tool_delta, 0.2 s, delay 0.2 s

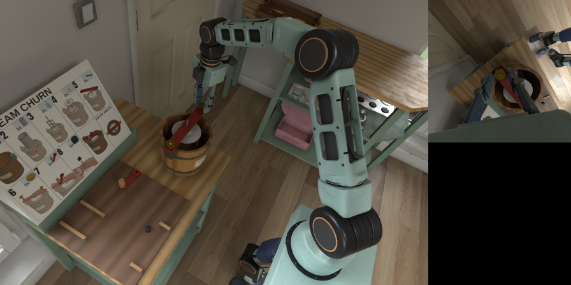R 74 723 735, 0 100 0, 65 0 -76, 38. Base. Camera 1749, 12 78 61, 99 -16 0

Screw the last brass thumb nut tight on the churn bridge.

R500501500500500400500 B500500500
